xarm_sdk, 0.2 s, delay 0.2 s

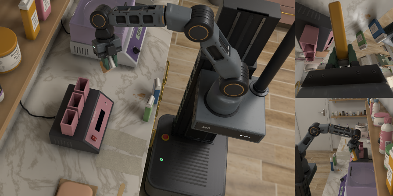R 135 -485 1091, 31 26 -92, -63 78 1, 24. Camera 961 -301 2097, -58 -1 -82, -18 98 12
arm.set_servo_cartesian([134.6, -484.5, 1090.5, 179.5, 23.5, -141.2])
arm.set_gripper_position(216)

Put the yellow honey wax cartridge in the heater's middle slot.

arm.set_servo_cartesian([194.2, -495.8, 1139.0, 179.9, 35.1, -154.3])
arm.set_gripper_position(2)
